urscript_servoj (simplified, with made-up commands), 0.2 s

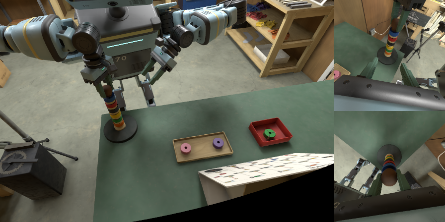R joints 154 36 -103 113 -61 87 28, 422 -136 249, 0 0 -100, 70 -71 0, 38. L joints 142 52 -101 133 -73 34 -1, 394 36 241, 14 -78 -61, -99 -17 -1, 62. Torso joints 385. Camera 992 -92 709, -63 21 -75, 36 93 -3
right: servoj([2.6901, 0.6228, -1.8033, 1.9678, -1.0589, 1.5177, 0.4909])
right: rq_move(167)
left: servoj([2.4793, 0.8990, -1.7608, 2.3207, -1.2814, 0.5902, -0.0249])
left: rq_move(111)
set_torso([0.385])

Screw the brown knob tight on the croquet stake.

right: servoj([2.7589, 0.6086, -1.8892, 1.9692, -1.0214, 1.4631, 0.9805])
right: rq_move(190)
left: servoj([2.4796, 0.8975, -1.7608, 2.3193, -1.2815, 0.5904, -0.0243])
